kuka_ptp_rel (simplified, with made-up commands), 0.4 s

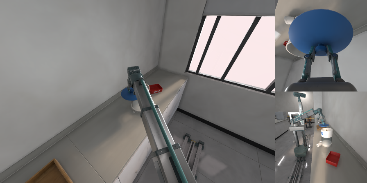R joints -54 107 149 149 -1 -83 2, 532 659 327, 25 31 -92, -79 61 -1, 34. Torso joints 616. Base. Camera 24 222 833, 63 47 -61, 60 -80 0

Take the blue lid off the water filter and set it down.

PTP_REL {A1 -2.87, A2 -4.05, A3 -25.6, A4 -25.6, A5 0.00, A6 3.77, A7 0.56}
GRIP(1.3)
